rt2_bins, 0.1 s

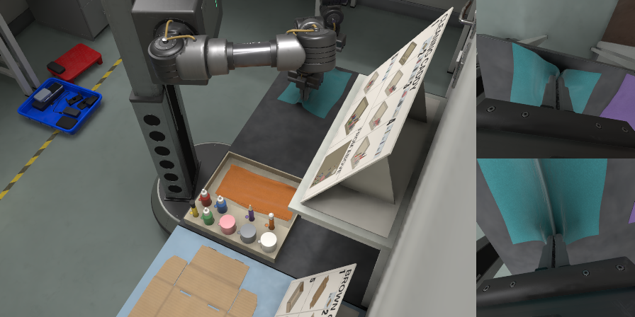R 424 -16 50, 0 1 -100, 93 -37 0, 2. L 500 170 51, 0 0 -100, 93 -37 0, 2. Base. Camera 421 -1188 1253, -13 59 -80, 99 11 -8

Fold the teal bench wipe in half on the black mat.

0 131 127 135 128 128 128 251 131 127 134 128 128 128 253 128 128 128
